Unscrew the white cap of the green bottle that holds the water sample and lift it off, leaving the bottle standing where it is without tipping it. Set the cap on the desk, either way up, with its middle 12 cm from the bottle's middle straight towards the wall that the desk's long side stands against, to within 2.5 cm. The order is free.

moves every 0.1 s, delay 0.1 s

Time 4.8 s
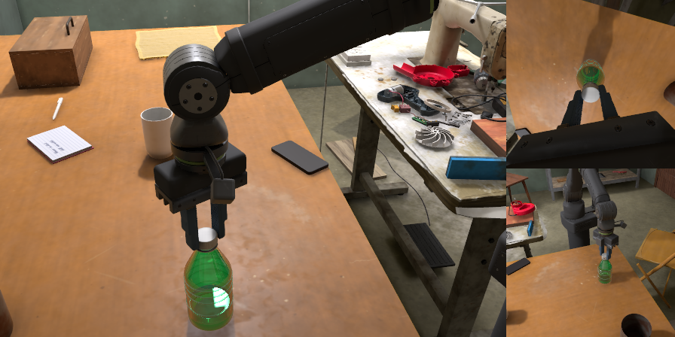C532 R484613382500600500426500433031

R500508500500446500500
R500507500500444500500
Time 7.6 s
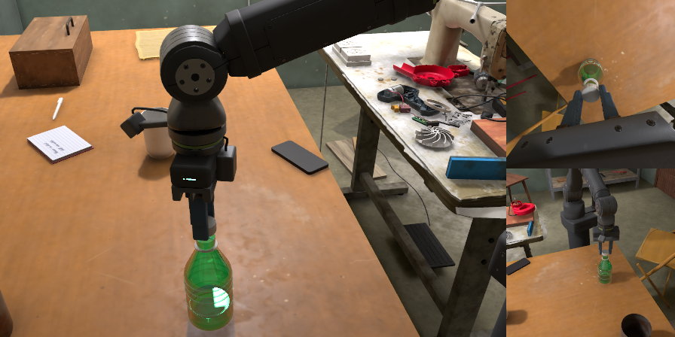C532 R483608382500600500510500599033

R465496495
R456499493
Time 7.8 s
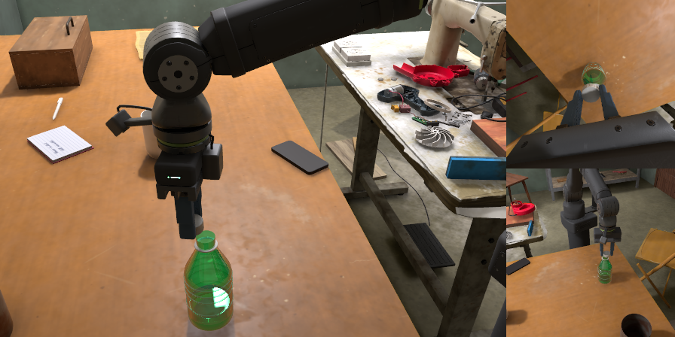C532 R477606381500600500510500599033

R455509493
R459520494
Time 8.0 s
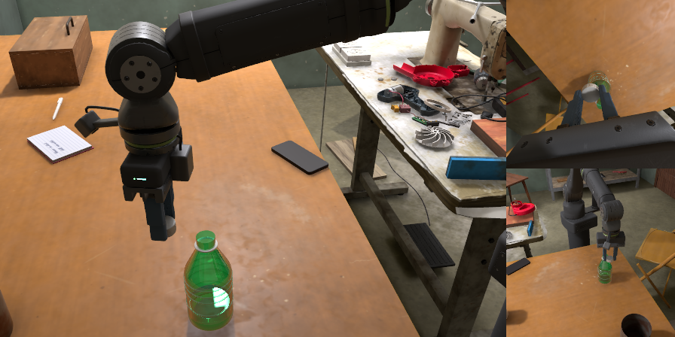C532 R468607380500600500510500599031

R468532495
R477541496
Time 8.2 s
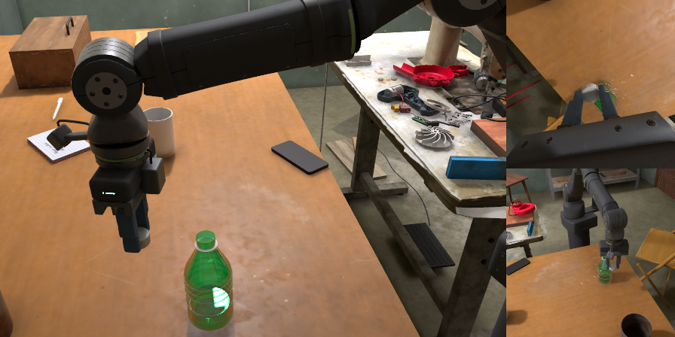C532 R459612378501600500510500599031

R486546498
R492549499
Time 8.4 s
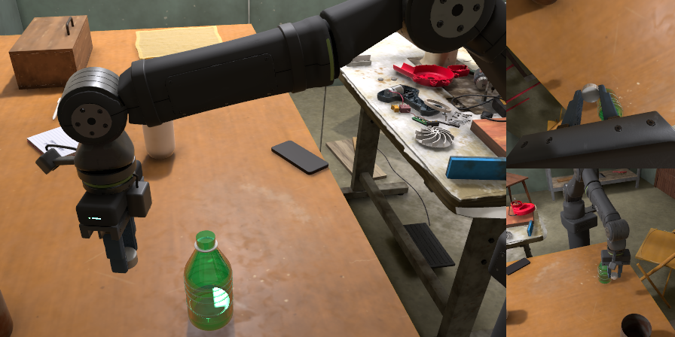C532 R455621378500600500510500599031

R496548499
R498548499
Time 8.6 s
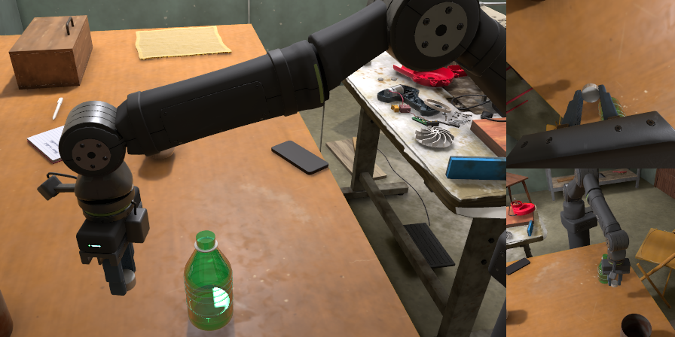C532 R454632377500600500510500599031

R499542500
R500535500
